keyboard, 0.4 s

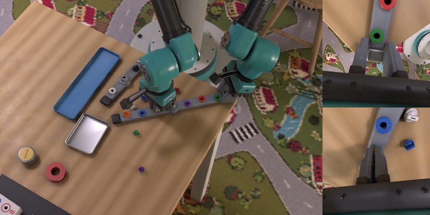R 15 1265 736, 0 100 -1, -69 0 73, 3. L 218 1279 785, -39 92 -10, -25 0 97, 27. Camera 1301, 2 87 50, 100 -2 0

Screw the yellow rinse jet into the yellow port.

R> e45 x3 L> x27
